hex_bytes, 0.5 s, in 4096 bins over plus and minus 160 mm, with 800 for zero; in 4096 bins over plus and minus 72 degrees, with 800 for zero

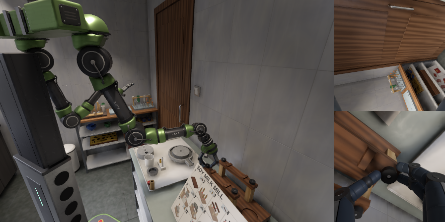R 233 631 748, -2 100 0, -93 -1 38, 25, tips 0 -23 143, 12 20 145, -12 20 145. L -303 344 1257, 66 33 67, -26 94 -20, 126, tips 0 103 127, 12 -102 129, -12 -102 129. Base. Camera 805, 0 36 93, 100 1 0

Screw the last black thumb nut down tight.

7F77FA7FE80B7FD7A2D3680080E7FB800800800800800800800800800800800800000800800800800800800800800800800800800
